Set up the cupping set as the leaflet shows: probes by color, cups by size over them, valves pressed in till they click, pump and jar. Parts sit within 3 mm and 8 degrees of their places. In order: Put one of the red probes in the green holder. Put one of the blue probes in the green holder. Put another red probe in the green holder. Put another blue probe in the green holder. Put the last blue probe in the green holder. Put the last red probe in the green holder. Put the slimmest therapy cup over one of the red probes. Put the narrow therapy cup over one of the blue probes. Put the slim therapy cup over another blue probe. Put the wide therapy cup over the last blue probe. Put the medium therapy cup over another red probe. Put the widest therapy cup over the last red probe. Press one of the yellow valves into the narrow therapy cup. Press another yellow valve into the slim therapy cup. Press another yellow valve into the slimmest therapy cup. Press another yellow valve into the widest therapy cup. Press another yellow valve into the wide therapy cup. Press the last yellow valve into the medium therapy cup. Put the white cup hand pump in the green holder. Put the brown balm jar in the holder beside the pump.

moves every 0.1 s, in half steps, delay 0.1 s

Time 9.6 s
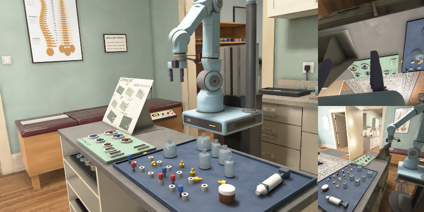C511 R526534558500600500556500417072e576437605

hold
B500503500
B500512500
B500524500
B500536500
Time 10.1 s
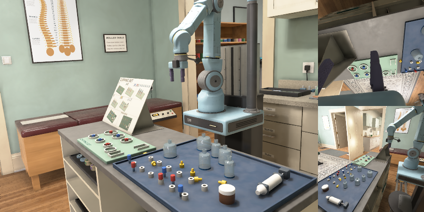C511 R529534554500600500556500417072e579437601

B500547500
B501554500
B501559500
B500562500
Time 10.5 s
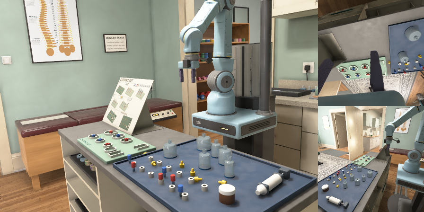C511 R539534538500600500556500417072e587437588

B500562500
B500560500
B501556500
B501549500
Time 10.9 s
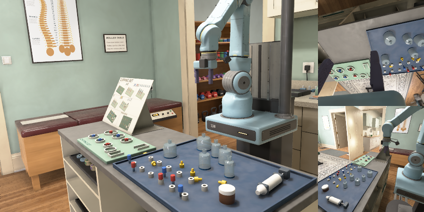C511 R554534516500600500556500417072e602437566

B500539500
B500528500
B500517500
hold
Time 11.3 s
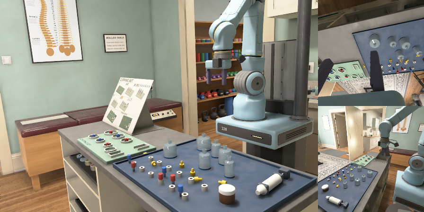C511 R563534502500600500556500417072e612437551

hold
hold
hold
hold
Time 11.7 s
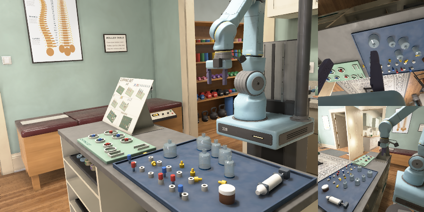C511 R563534502500600500556500417072e613437550

hold
R492508486501492497460
R483518468504482494460
R468528448508470493460
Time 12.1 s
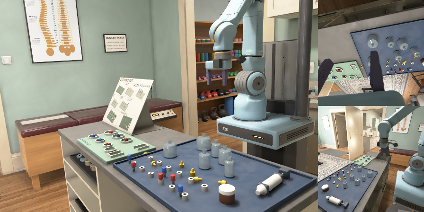C511 R561536499502600501561500421065e607437547

R462536433509460490460
R456542423511454489470
R453544420513452490500
R452544418514452492500
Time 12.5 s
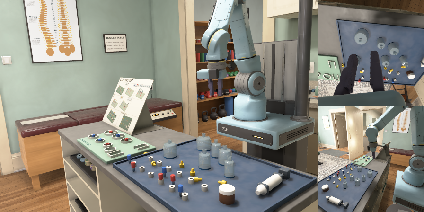C511 R553543485507599510581500441022e586441539

R452544418514452492500
R450546419515452494500
R450546419516450496500
R449544417516450498500
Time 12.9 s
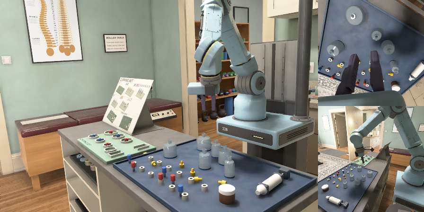C511 R543553468507597524597500474022e563454521

R449544417517450500500
R447546418518450501500
R447546418516450502500
R447544418517452504500
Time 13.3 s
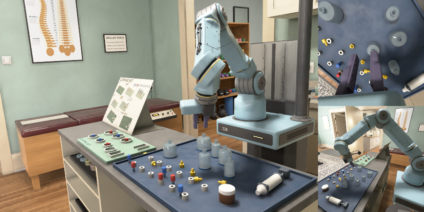C511 R531563450496593537599500512022e554471501

R447544418516452507500
R447544416514450507500
R446542418514450507500
R451538427512456508500
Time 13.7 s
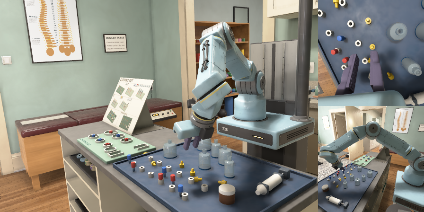C511 R518574430475587543586499550022e555496478

R458532437510462509500
R467522451507470508500
R477516464505478507500
R486506482
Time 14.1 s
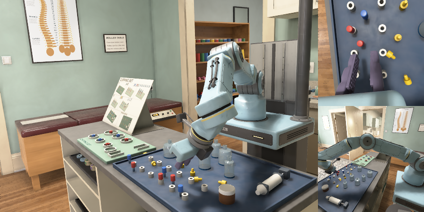C511 R511580419461582542573499568022e559510469

hold
hold
hold
hold
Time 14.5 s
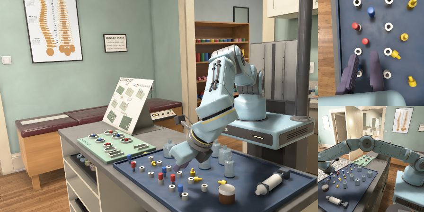C511 R511580418460582541572500569022e559511469

hold
R498498501
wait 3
R493510505
R486522512
R479532517
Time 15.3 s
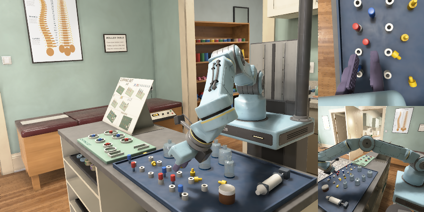C511 R509582419460582541572500569022e558511469

R478534520
R483532516
R487524512
R491516506
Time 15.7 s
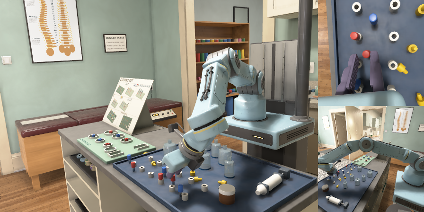C511 R505588423460582541572500569022e555513470

R494508502500498500490
hold
hold
hold
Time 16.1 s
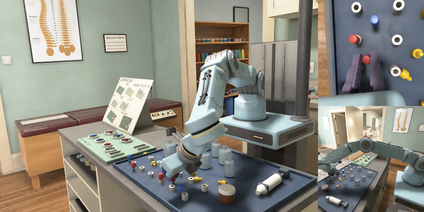C511 R504590423460582541572500570013e554514471

R500496500
R500480500e493492505
R497460503
R480450525
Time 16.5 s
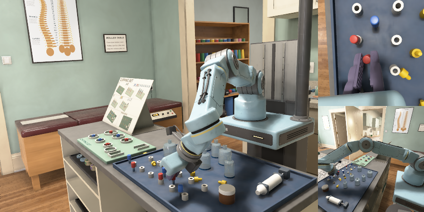C511 R504588423460582541572500570013e554513471

R464452549
R446468574
R436488586
R432498594
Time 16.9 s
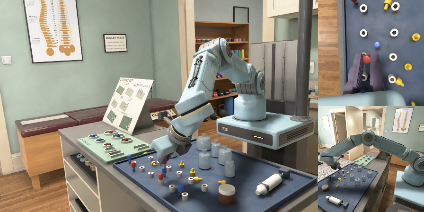C511 R497579433460582541572500570013e549503479

R432500594
R432500594e456474563
R430500593e456480563
R432498592e460484561
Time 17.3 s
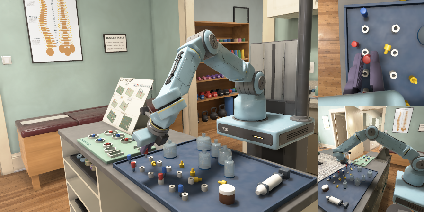C511 R482579454460582541572500570013e540495492

R432498594
R432500594
R432500592
R432500592
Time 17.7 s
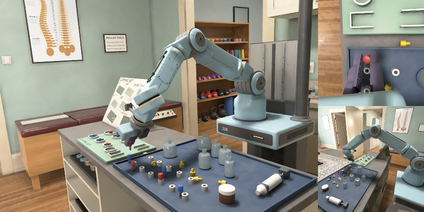C511 R467579474460582541572500570013e532492506

R430500595
R430500595e468506560
R433500592e466512561
R439502583e473512552
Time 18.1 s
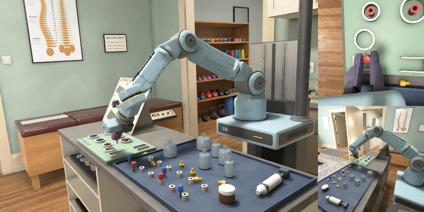C511 R451579497460582541572500570013e524493521

R449504570
R463510547
R478514531
R490510513
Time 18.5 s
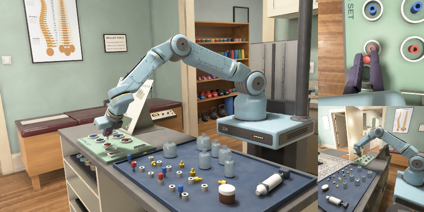C511 R442580510460582541572500570013e521495527

R497504503
hold
R500500500
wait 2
R500502500
R503506501
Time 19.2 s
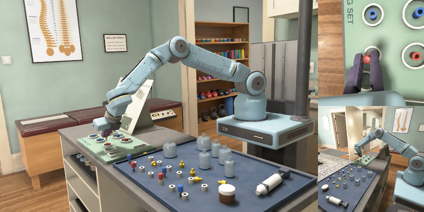C511 R440581512460582541572500570013e520496528

R503510503
R501512504
R501512504
R501512502
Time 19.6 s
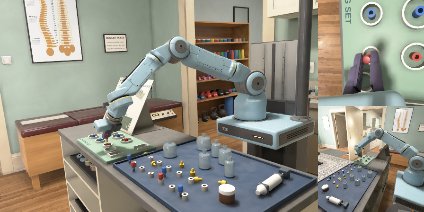C511 R441583513460582541572500570013e520497528

R501510502
R500510500
R500510500
R500512500
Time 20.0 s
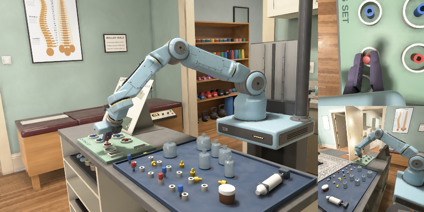C511 R441585513460582541572500570013e519498527

R500512500
R500510500
R500506500
hold
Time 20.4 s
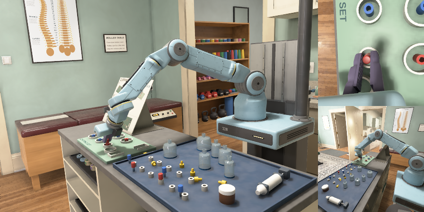C511 R441588513460582541572500570013e519500527

hold
R500502500500500500508
hold
hold
hold
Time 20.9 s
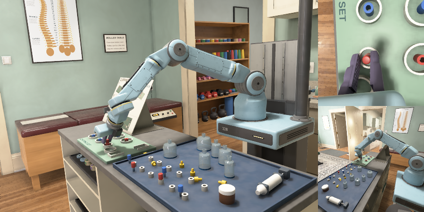C511 R441588513460582541572500570021e519500527

R500498500
R503496501
R504492500
R508484493
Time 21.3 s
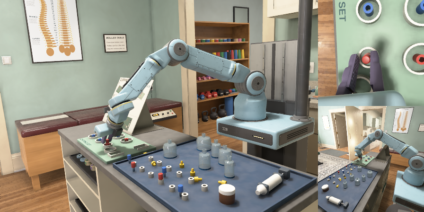C511 R441588513460582541572500570021e519499527

R515480479
R530482456
R543488435
R552492421e521490457
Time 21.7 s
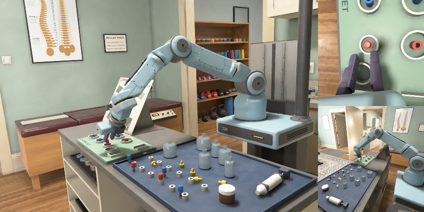C511 R446584506460582541572500570021e521496525

R558492414e523492454
R559492411e525494449
R559492411e526498446
R558494414
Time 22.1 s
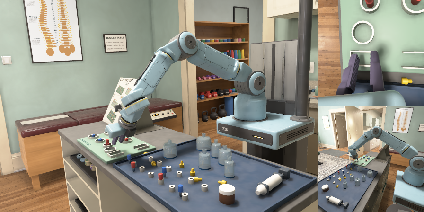C511 R458582487460582541572500570021e526494514

R555494417
R549494424
R542496438
R530498456
